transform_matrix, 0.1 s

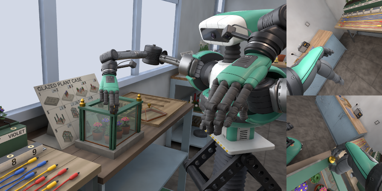R 481 -77 212, 0 -1 -100, 1 100 -1, 32, tips 15 23 124, 24 70 125, 6 71 125, -10 41 65, -21 39 60. L 299 484 372, 0 1 -100, -91 -42 0, 96, tips 15 12 123, 21 -106 124, 4 -106 125, -13 -107 122, -28 -104 102. Base. Camera 562 937 550, -19 -95 -26, -98 18 5
right matrix: -1.000 0.011 0.004 0.481 0.011 1.000 -0.014 -0.077 -0.004 -0.014 -1.000 0.212; gripper: 0.032; thumb: 0.015 0.023 0.124; index: 0.024 0.070 0.125; middle: 0.006 0.071 0.125; ring: -0.010 0.041 0.065; little: -0.021 0.039 0.060
left matrix: 0.418 -0.908 -0.003 0.299 -0.908 -0.418 0.007 0.484 -0.008 0.000 -1.000 0.372; gripper: 0.096; thumb: 0.015 0.012 0.123; index: 0.021 -0.106 0.124; middle: 0.004 -0.106 0.125; ring: -0.013 -0.107 0.122; little: -0.028 -0.104 0.102
base: 0.000 0.000 0.000

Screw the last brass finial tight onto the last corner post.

right matrix: -0.873 -0.488 0.000 0.481 -0.488 0.873 -0.008 -0.075 0.004 -0.007 -1.000 0.211; little: -0.021 0.039 0.059
left matrix: 0.418 -0.908 -0.004 0.299 -0.908 -0.418 0.006 0.485 -0.007 0.001 -1.000 0.372
